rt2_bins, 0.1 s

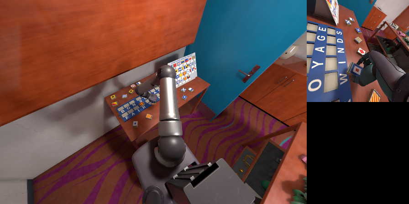R 547 -181 79, 10 -5 -99, -44 -90 0, 23, tips 15 20 124, 15 72 125, 7 45 63, -10 43 56, -22 42 51. Base. Camera 8 117 901, 52 -29 -81, -48 -88 0

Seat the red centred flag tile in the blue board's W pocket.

0 132 129 128 129 129 157 234 128 128 128 128 128 128 128 128 128 128 128 128 128 128 128 128 128 128
